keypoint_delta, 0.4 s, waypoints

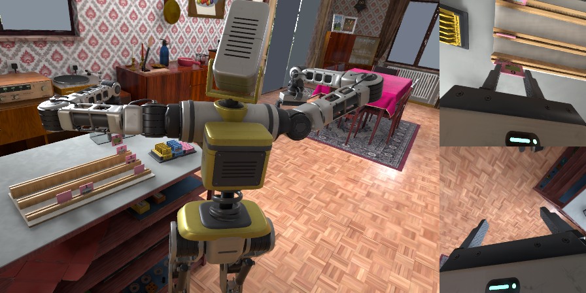R 352 414 1164, 0 100 0, -98 0 -19, 110. L -388 531 1077, 4 100 4, -71 5 -71, 47. Base. Camera 684, 5 44 89, 99 -10 0

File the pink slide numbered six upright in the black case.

R500500500 L608500606508502511504498501 B500500500
